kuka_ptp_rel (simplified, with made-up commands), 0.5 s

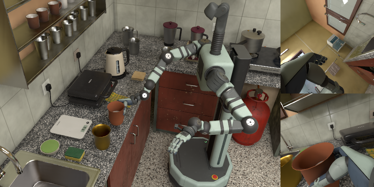R joints 90 -20 48 51 19 38 40, 658 203 105, 48 78 -41, 85 -53 1, 81, tips 13 -14 102, 17 82 106, 3 82 106, -10 81 103. L joints 120 125 44 127 -42 55 -133, 357 618 207, 44 62 -65, -38 -53 -76, 81, tips 13 10 103, 18 -89 104, 3 -90 105, -11 -90 102. Torso joints 728. Camera 528 1511 1220, -1 -80 -60, -100 0 1

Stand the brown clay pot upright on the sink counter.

R: PTP_REL {A1 -10.91, A2 -2.02, A3 4.60, A4 -13.52, A5 -6.92, A6 -3.97, A7 -15.26}
R: GRIP(68.5)
L: PTP_REL {A1 0.06, A2 -0.16, A3 -0.17, A4 -0.22, A5 -0.03, A6 -0.03, A7 0.11}
